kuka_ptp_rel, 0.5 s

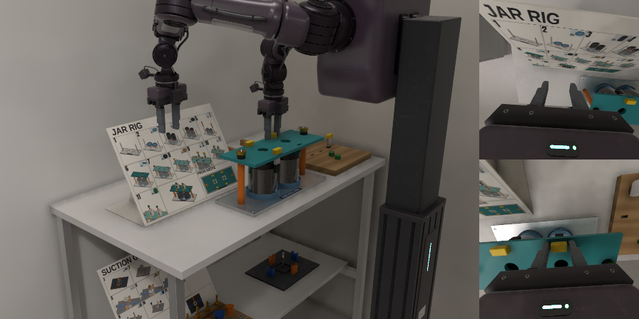R joints 97 29 -120 104 -62 -1 -17, 435 -113 152, 0 1 -100, 0 -100 -1, 39. L joints 107 46 -118 92 -74 11 -45, 521 267 243, 0 -1 -100, 0 -100 1, 42. Torso joints 866. Base. Camera -578 1242 653, 61 -72 -33, -76 -65 0

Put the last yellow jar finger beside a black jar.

R: PTP_REL {A1 2.49, A2 3.04, A3 0.68, A4 2.55, A5 -1.75, A6 1.29, A7 -0.63}
R: GRIP(44.8)
L: PTP_REL {A1 0.04, A2 0.05, A3 0.03, A4 0.18, A5 -0.03, A6 -0.06, A7 0.12}
